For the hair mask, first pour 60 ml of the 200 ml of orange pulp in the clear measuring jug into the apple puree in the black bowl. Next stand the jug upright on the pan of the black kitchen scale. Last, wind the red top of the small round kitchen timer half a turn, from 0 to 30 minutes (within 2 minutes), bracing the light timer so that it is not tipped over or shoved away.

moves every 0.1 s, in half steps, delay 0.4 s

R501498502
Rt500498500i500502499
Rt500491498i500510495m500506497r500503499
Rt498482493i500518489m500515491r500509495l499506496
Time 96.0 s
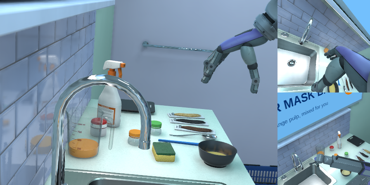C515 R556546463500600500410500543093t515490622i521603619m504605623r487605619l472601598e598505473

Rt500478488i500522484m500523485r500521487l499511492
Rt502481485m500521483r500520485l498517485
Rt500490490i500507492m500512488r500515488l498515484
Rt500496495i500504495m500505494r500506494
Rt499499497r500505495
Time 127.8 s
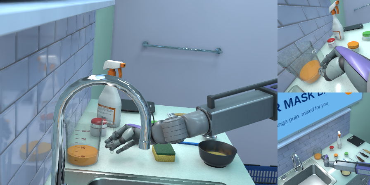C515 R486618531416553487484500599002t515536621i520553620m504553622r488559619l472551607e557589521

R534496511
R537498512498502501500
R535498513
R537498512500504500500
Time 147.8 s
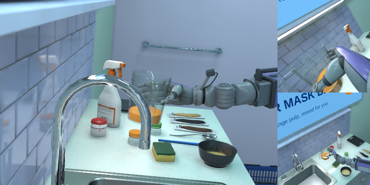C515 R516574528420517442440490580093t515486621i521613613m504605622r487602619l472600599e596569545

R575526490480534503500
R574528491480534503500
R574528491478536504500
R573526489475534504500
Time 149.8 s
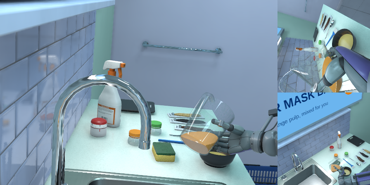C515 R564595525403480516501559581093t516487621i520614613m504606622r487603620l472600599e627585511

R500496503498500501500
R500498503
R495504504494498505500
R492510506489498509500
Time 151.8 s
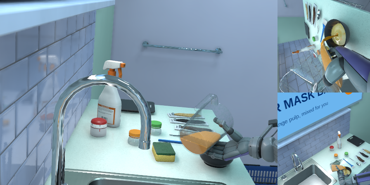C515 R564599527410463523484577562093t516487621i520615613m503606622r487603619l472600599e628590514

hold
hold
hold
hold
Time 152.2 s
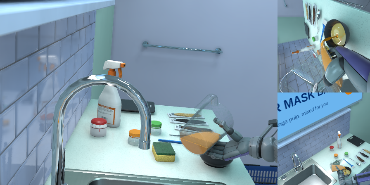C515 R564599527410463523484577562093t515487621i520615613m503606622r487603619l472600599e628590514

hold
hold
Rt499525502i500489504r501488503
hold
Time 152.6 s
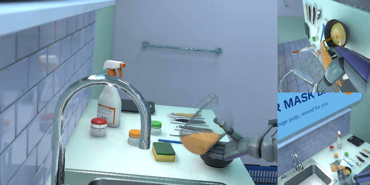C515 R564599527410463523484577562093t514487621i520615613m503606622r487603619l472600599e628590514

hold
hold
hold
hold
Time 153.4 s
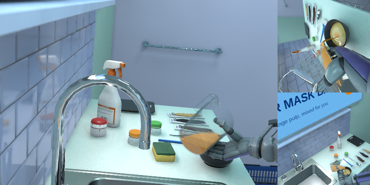C515 R564599527410463523484577562093t515487621i520614613m504606622r487603620l472600599e628590514

R498488497523500480500t500525502r501489503
R497484500523500480500
R498484501521500484500
R498484501516500488500
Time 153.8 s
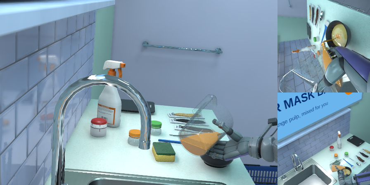C515 R563599526408466521488574566093t515487621i520614613m504606622r487603620l472600599e627589513

R500488500511500491500
R501492502506500495500
R501496502
hold
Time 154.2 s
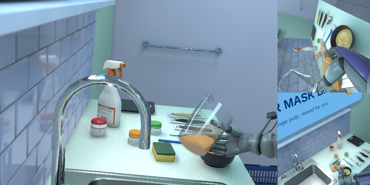C515 R563597525404477516498563578093t515487621i520614613m504606622r487603620l472600599e626587512

hold
hold
R500498503500500500500
hold
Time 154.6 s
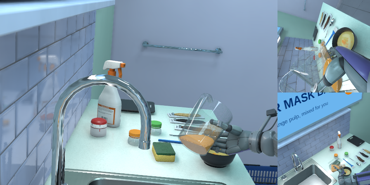C515 R563596525403480515500560580093t515487621i520614613m504606622r487603620l472600599e626585512

hold
hold
hold
R504500502494500505500
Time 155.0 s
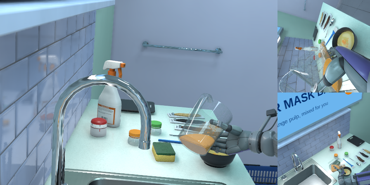C515 R563596525403480515500559580093t515487621i520614613m504606622r487603620l472600599e626585512

R504504502487502510500
R504510502483502513500
R502512503481500517500
R504510505479500519500
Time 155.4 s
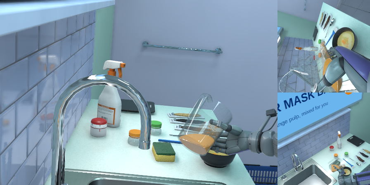C515 R563596525403480515500559580093t515487621i520614613m504606622r487603620l472600599e626585512

R502508506479500519500
R502504506479500516500
R504502505483500513500
R504498505486500511500
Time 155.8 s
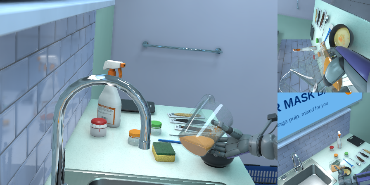C515 R563598526406472518494568573093t515487621i520614613m504606622r487603620l472600599e627587512

R504496505490500510500
hold
R501494504497500502500
hold
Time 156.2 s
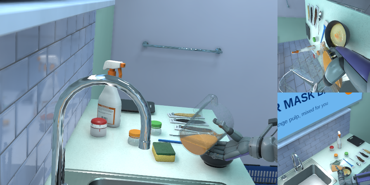C515 R564599526409465523487576563093t515487621i520614613m504606622r487603620l472600599e627589513

R501496502498500501500
hold
hold
R500498503
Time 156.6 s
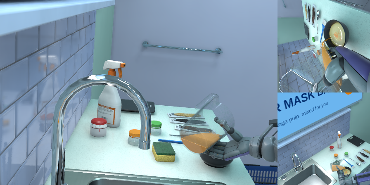C515 R564598527410463524484578561093t516487621i520614613m504606622r487603620l472600599e628589514

hold
hold
Ri501489504m499488501
hold
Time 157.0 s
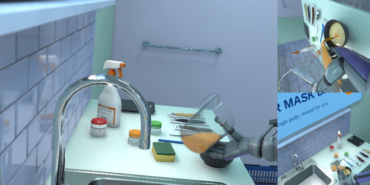C515 R564598527410463524484578560093t516487621i520614613m504606622r487603620l472600599e628589514

hold
R500498500505500496500
R499500498509500493500
R496498498516500485500
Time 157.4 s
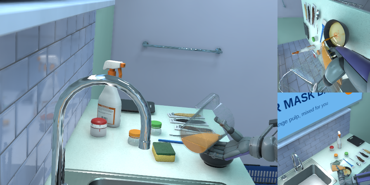C515 R564598527410463524484578560093t516487621i520614613m503606622r487603620l472600599e628589514

R496496498521500481500
R497488500523500480500
R499484498523500480500
R500482500522500483500
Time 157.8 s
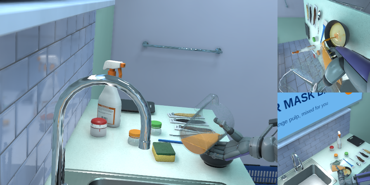C515 R564599526409465522487576564093t516487621i520614613m503606622r487603620l472600599e628589513

R500486500517500487500
R498490501511500491500t498525502m500488502
R498492501506500495500
hold
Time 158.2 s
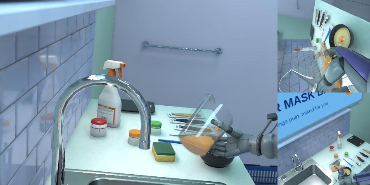C515 R563597526405474518496567574093t516487621i520614613m503606622r487603620l472600599e627587512

hold
hold
hold
hold
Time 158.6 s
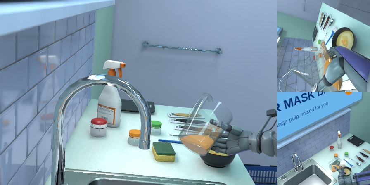C515 R563596525403480516501560580093t515487621i520614613m503606622r487603620l472600599e626585512

hold
hold
hold
hold
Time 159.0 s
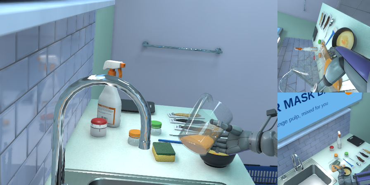C515 R563596525403480516501560580093t515487621i520614613m503606622r487603620l472600599e626585512

hold
hold
Rt497524502m501488502
hold
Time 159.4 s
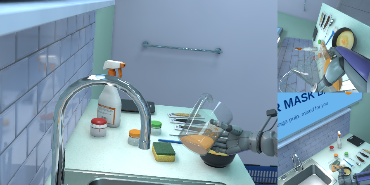C515 R563596525403480516501560580093t515487621i520614613m503606622r487603620l472600599e626585512

hold
hold
hold
hold
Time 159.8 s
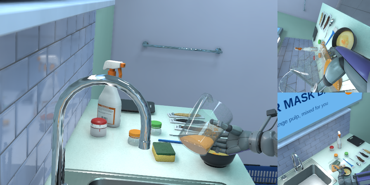C515 R563596525403480516501560580093t515487621i520614613m503606622r487603620l472600599e626585512

Rt499524501
hold
hold
R501494502504500495500
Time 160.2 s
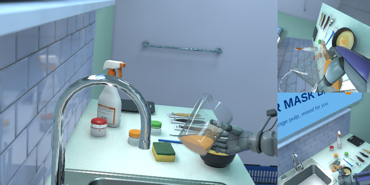C515 R563596525403480516501560580093t514487621i521614613m504606622r487603620l472600599e626585512

R500490500510500490500t500524502
R497484500518500484500
R493480498524498479500
R483476498528492481500
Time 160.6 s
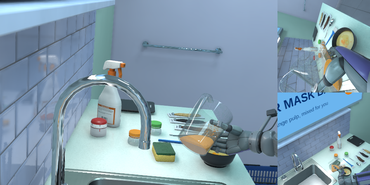C515 R563596525403480516501560580093t514487621i521614613m504606622r487603620l472600599e626585512

R473476498529486482500
R463476498527480486500
R456474499527476489500
R450474498525472493500
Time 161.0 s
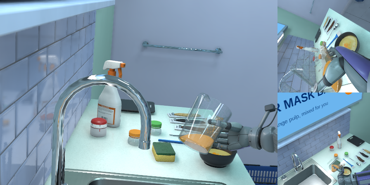C515 R562593524401491513507548587093t515487621i521614613m504606622r487603620l472600599e625583511

R446472499525470496500
R443472498523468497500
R443470498522466498500
R442468500519466498500
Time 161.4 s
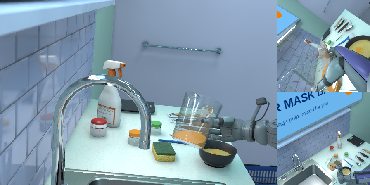C515 R554589523400499498498530595093t515487621i521614613m504606622r487603620l472600599e622580514

R442468500519466498500
R440468498517466499500
R440468498518464501500
R439468499518464501500
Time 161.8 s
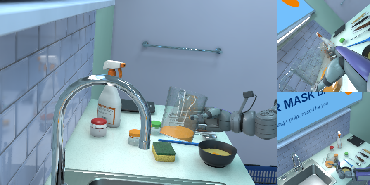C515 R544585522402503479480516597093t515487621i521614613m504606622r487603620l472600599e617578521

R439470499518464501500
R439470499516466501500t501524501i500489504m500488501
R440470498516466501500
R446472499515468503500
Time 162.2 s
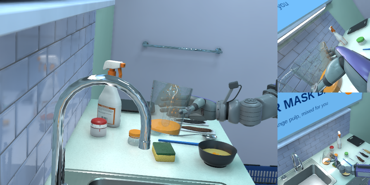C515 R530579520411509455455503589093t515487621i521614613m504606622r487603620l472600599e609574530

R453476498514472505500
R466482501508480504500t498524502i500489505
R478484502505486504500
hold
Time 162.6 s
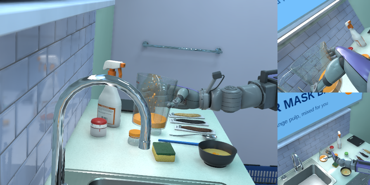C515 R519574519422515439437494578093t517487621i520613613m503606622r487603620l472600599e599569540

R500494503t497524502r501490502
hold
hold
R504496495499498498500t497524501i501488504
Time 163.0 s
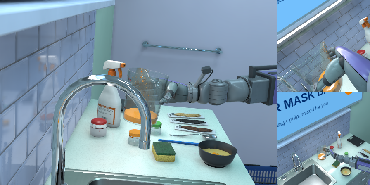C515 R512571518433518428426486566093t517487621i520614613m503605622r487603620l472600599e590567545

R510496474499486498500
R524496443497468500500
R540496421497452500500
R550496418497448500500
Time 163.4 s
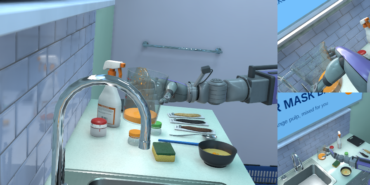C515 R512571518433518428426486566093t516487621i520614613m503605622r487602620l472600599e590567546

R543494439497458500500
R527496469497476500500
R511496491
hold
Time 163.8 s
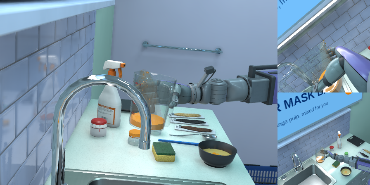C515 R516571508447518417415487551093t515487621i520613613m503606622r487603620l472600599e590567545

hold
R502500522
R499504544500502500500
R498508575502506499500
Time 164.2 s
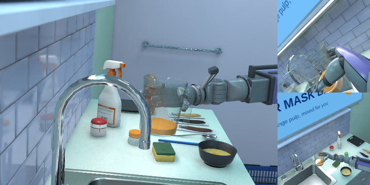C515 R523570499465517408407488534093t515487621i520613613m503606622r487603620l472600599e590567546

R497512598500508497500
R498514612500508497500
R497514614502508499500
R497514614502508499500t501529502i500481507m501484502r501496501
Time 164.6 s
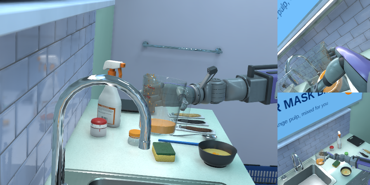C515 R522571504464517408407488535093t515487621i520613613m503606622r487603620l472600599e590567549

R498514615502508499500t501532502i500480508l500499501
R498514615502508499500
R498514615502508499500
R500514614502508499500
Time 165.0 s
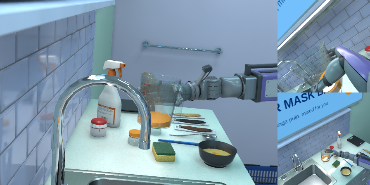C515 R521575526459519411409489540093t515487621i520613613m503606622r487603620l472600599e591569564

R503514614500508497500
R503514614500508497500
R503514614500510497500
R503514614502510499500
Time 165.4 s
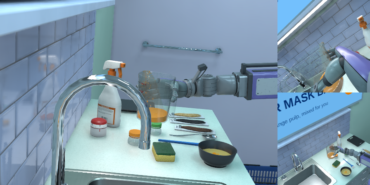C515 R520578549455520413411490544093t515486621i521614614m503605622r487603620l472599600e593571580

R503514614502508499500
R503514614500508497500
R503514614500508497500
R503514614500508497500
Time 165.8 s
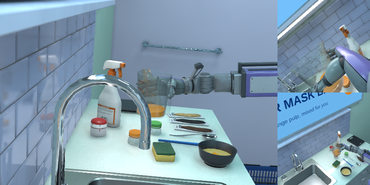C515 R520582572450521416413491549093t515486621i521613614m503604622r487603620l472599600e594573596

R501516616502508499500
R497516614500508500500
R494516613500508500500
R494516613500508497500
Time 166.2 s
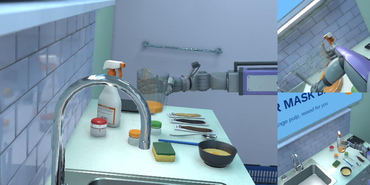C515 R520585592447523418415492553093t515486621i521613614m503604622r487603620l472599600e594575612

R494518613500508497500
R490516611502506499500
R487516611503506500500
R486518612503506500500t503533502i499481506m501486501
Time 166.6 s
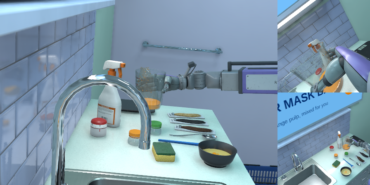C515 R519589617443523421418493557093t515486621i521613614m503604622r487603620l472599600e593578629

R486518612500508500500
R484518611500508500500
R484516611502508499500
R484516611502506499500
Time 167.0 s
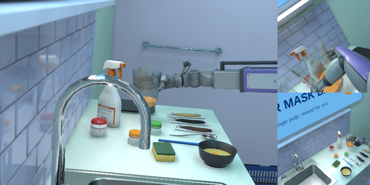C515 R516593640440525424421493560093t515486621i521613614m503604622r487603620l472599600e590581647

R484516611502506499500
R487516604502506499500t500533501
R490512589502506499500
R495508565
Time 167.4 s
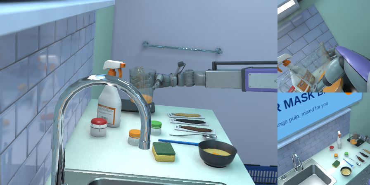C515 R512597662437526427423493564093t516486621i520613614m503604622r487603620l472599600e586585665

R497504542500504500500
R500500520
hold
R503496500
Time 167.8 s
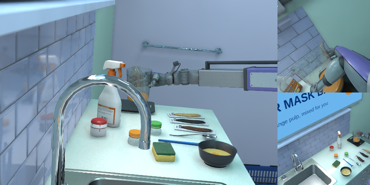C515 R510601680435527429425493566093t516487621i520613614m503605622r487603620l472599600e582587682

Rt499532501
hold
R502504499500500503500
R502518499499498508500
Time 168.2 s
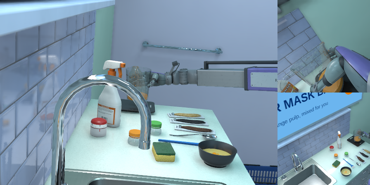C515 R509601686434527430426493567093t516487622i520614614m503605622r487603620l472599600e581588687

R502526499497498510500
R503526500496498508500
R503522500
R503520500
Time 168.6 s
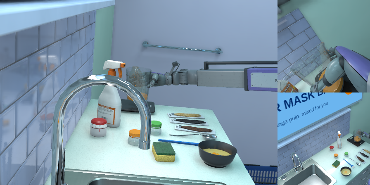C515 R509602686433526430426492567093t516487622i520614614m503605622r487603620l472599600e581589687

R502512499
hold
Rt498532501
R503500500
